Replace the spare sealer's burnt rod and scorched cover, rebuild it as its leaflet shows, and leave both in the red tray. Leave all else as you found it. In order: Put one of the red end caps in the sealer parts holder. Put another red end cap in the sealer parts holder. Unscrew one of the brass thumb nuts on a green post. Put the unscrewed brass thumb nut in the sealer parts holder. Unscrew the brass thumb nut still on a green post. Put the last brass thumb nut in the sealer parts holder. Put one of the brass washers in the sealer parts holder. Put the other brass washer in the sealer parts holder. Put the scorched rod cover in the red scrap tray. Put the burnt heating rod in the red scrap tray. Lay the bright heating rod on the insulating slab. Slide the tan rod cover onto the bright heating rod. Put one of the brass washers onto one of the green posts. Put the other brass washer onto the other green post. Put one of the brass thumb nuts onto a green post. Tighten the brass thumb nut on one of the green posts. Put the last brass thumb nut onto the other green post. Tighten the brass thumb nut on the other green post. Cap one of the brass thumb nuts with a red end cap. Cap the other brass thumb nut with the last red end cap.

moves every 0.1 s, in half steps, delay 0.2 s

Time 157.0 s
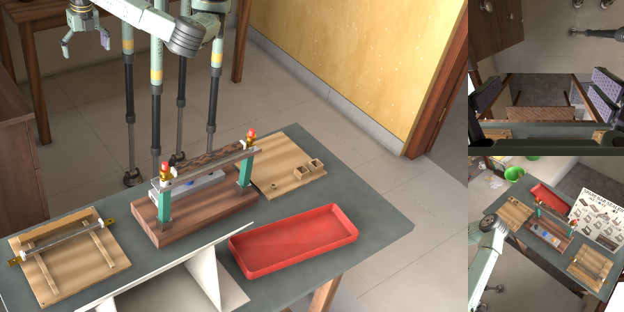C542 R407735625500600500582500557120e487693588

hold
B501498500
B503494499
B505488499
B508481498
B510475498
B512470497
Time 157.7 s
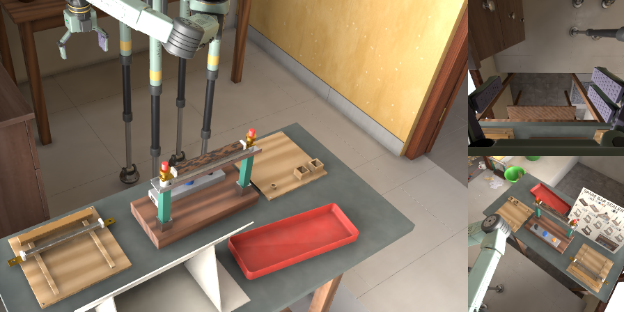C542 R405735622500600500582500557120e486693586

B514466497
B516462497
B516460497
B517457496
B517457496
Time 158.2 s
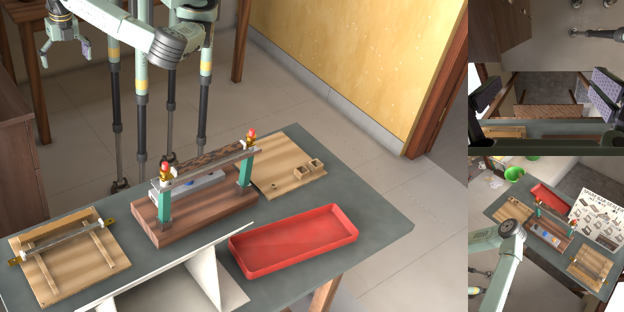C542 R395735609500600500583500556120e475693571

B517459496
B517460497
B516462497
B514465497
B512470497
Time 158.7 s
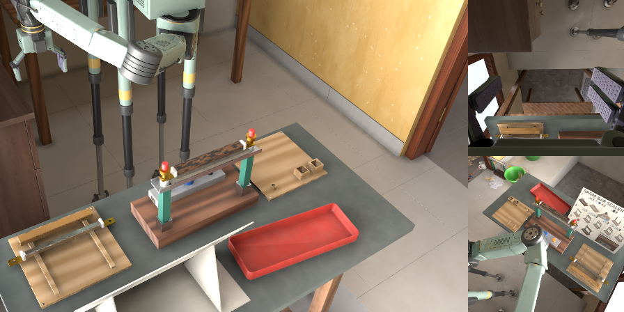C542 R379735588500600500583500555120e460693551

B510475498
B508480498
B506486499
B503492499
hold
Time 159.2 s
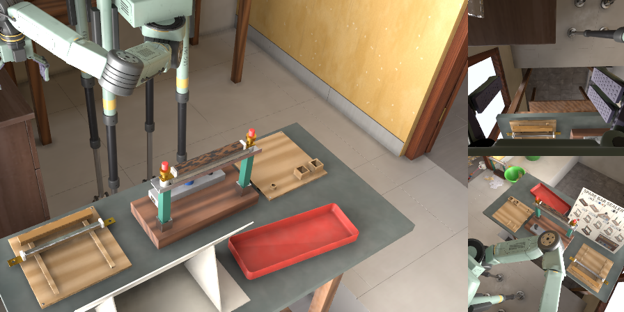C542 R370735576500600500584500554120e449693537

hold
hold
hold
hold
R514488491500492500460
R531476476500484500460
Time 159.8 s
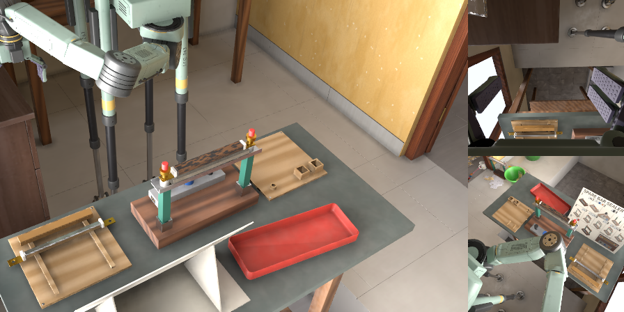C542 R369735576500600500584500554120e448693536

R556472457500476500460
R573474446500470500460
R583478438500468500460
R585480436500466498460
R585482434500466498460
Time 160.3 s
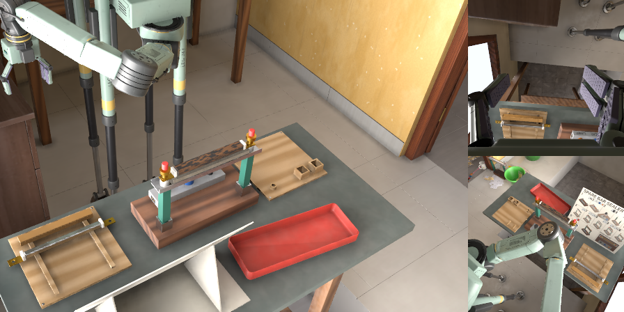C542 R379730568499600500574500567098e461690534

R583484436500466498468
R585484434500466498500
R583482436500466498500e581510516
R585482436500466498500e583504524
R583484436500466500500e586478542
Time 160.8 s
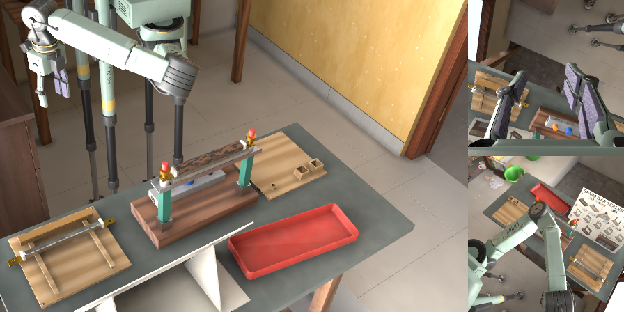C542 R402725550499600500550500587053e487691536

R585484434500466498500e584474548
R583484436500466498500
R583484434498466498500
R583484436498466498500
R583482436500466500500
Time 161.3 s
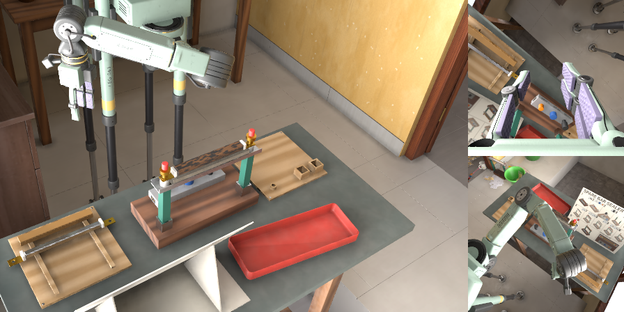C542 R424721533500600501520499598048e509689546

R585484434500466500500
R585486436498468498500
R585486436498466498500
R583486438500466500500e524474537
R585488434500466500500e518470535
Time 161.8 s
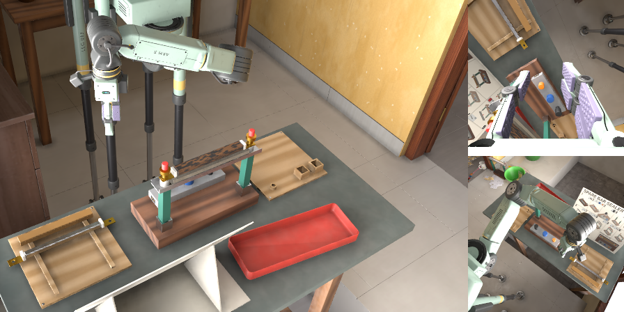C542 R447716516500600500489500599048e521689554

R585490434498466498500
R583492436498468498500
R581498438498468498500
R573502446498470498500
R550510462498478500500
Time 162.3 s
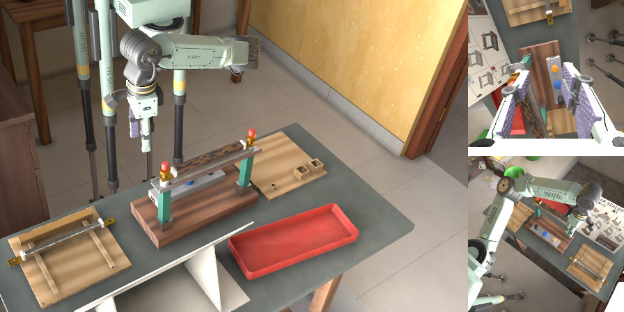C542 R469713499500600501460499591048e526685560

R531514476498486500500
R513510489
hold
R498500500500500498500
hold
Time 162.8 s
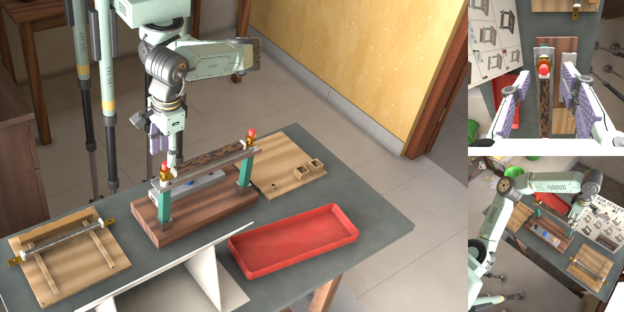C542 R481715489499600500444500583048e527686561

R500502498500500500482
R502516498
R502530496
R500532496
R498522498
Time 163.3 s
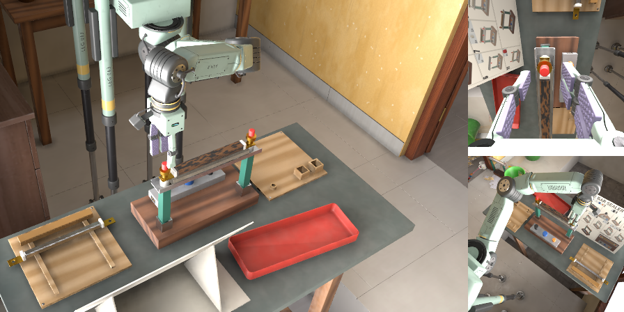C542 R481716489500600500444500583044e527687560

R500510500
hold
hold
R500500500500500500479
hold
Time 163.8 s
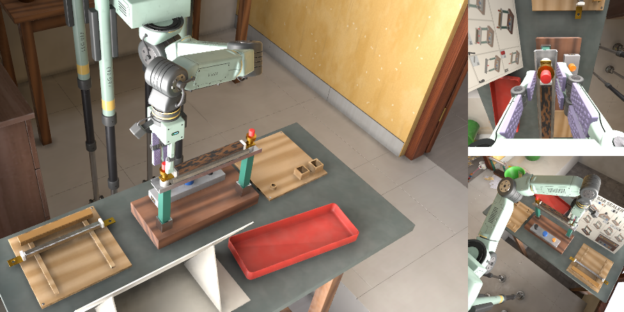C542 R481721489500600500444500583030e528689560

hold
hold
hold
hold
hold
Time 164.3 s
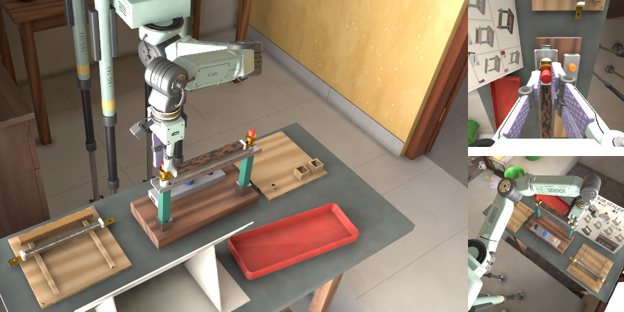C542 R481722489500600500444500583015e528689560

hold
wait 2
R500490500
R500480500
R498470500
R500472504
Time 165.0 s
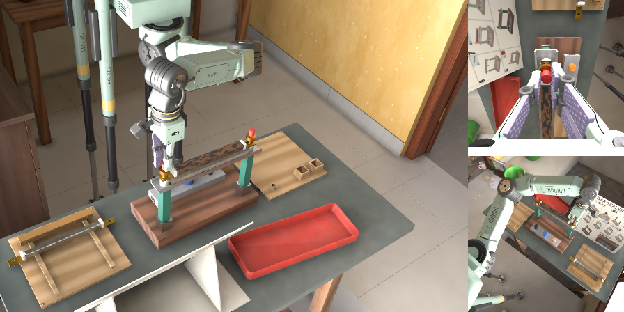C542 R482721489500600500444500583014e528689560

R509482518
R522488539
R537500564
R546516580
R552528587
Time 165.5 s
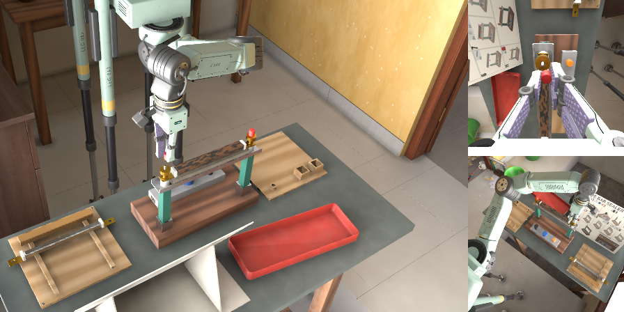C542 R483715492500600500444500583014e529686564

R554534587
R556538585e549506597
R556542585e543504602
R558544583
R556544579e533520600
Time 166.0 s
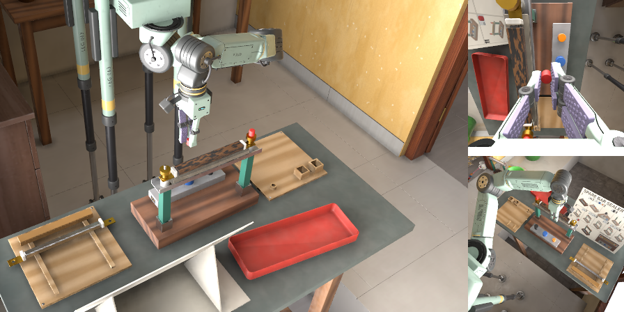C542 R497722514500600499444501583014e545690585

R558546577e523508607
R560548579e519518607
R560550577e515532603
R560552573e503518608
R561552571e495514604
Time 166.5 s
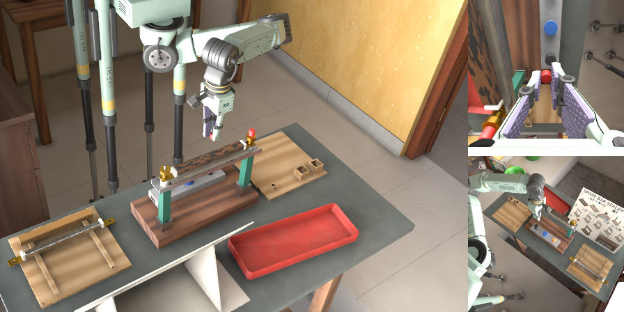C542 R512734536500600500444500583014e553694613

R560552573
R561552571
R561552569
R563554571
R563556571
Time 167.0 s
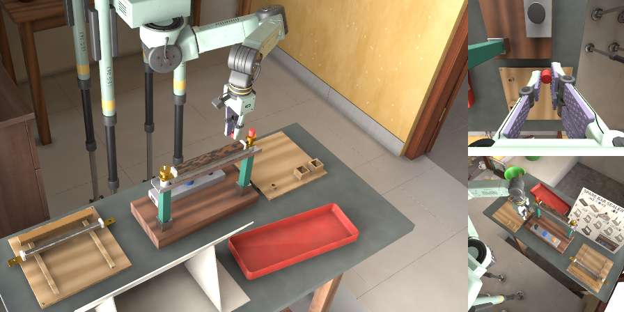C542 R528748555500600500444500583014e553703640

R563554567
R561554567
R561556569
R561556569
R559554567
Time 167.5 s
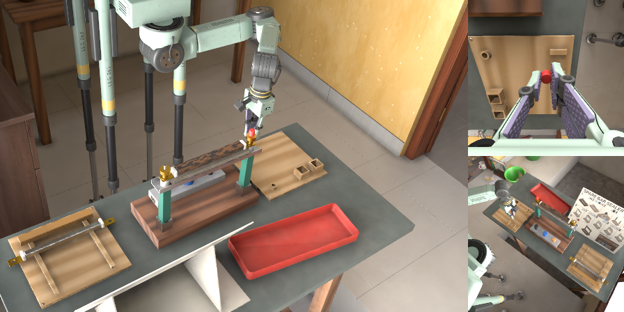C542 R545763573499600500444500583014e546716662

R559556565
R545552552
R534546540
R517536521
R506528508
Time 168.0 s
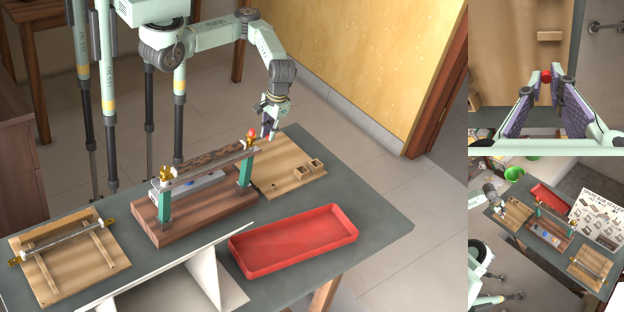C542 R560778590499600500444500583014e537726677

R502520500
R500514498
hold
R500502500
hold
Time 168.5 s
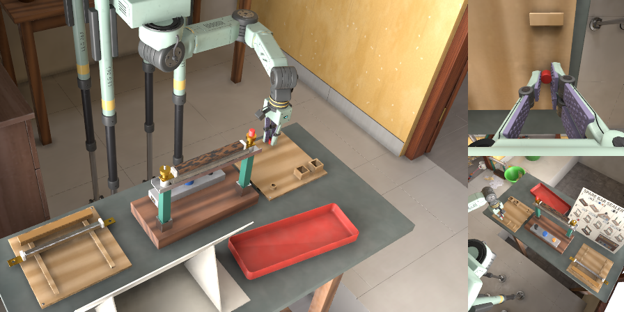C542 R562785592500600500444500583014e535729678

hold
R500500500500500500512
hold
hold
hold
hold
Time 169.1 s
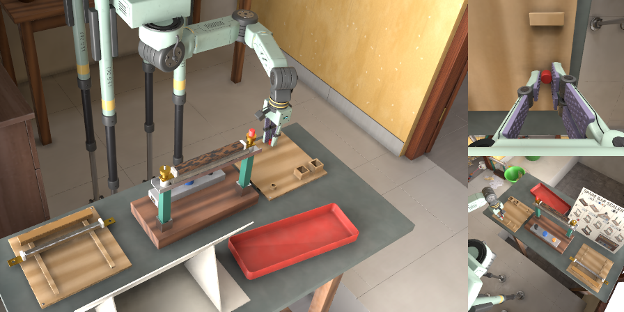C542 R562785593500600500444500583019e535729679

hold
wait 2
R500482500
R498462496500500500510
R493444482
R486432463
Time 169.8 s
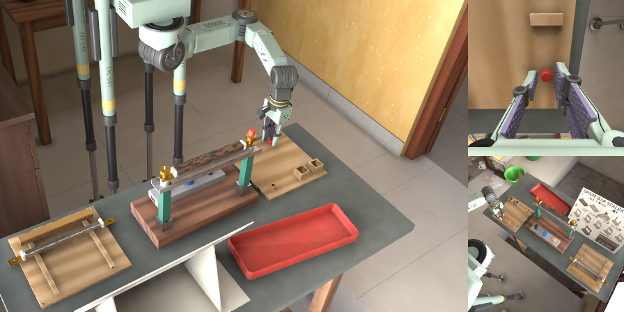C542 R562783592500600500444500583026e535728679

R483424449
R479420439e535434450
R479420435e531420443
R479418433e527426441
R479416435
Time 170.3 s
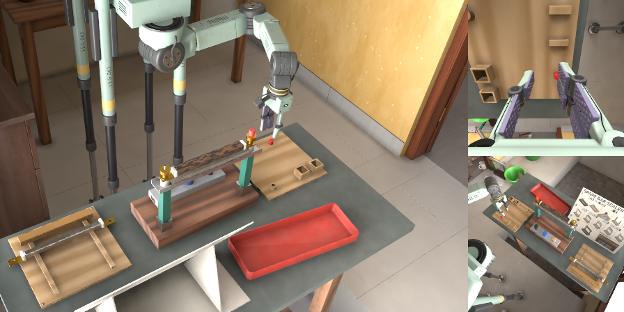C542 R558764581500600500444500583036e541717670

R479418437
R481418435
R481418435
R479418433
R477420433
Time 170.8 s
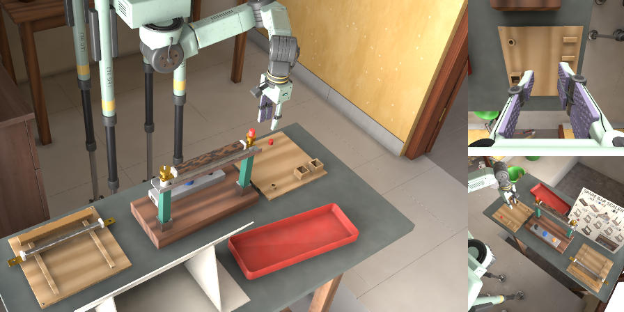C542 R553744565500600500444500583036e548700653

R476422429
R476428429
R470434424e500466416
R464442420e498472412
R462460420
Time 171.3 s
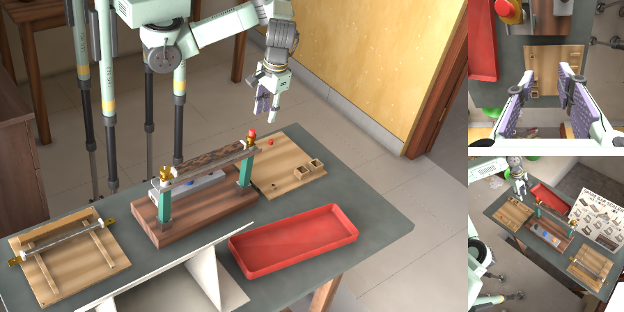C542 R546720545500600500444500583036e549686633

R462476424
R469496442
R482512467
R493512486
hold
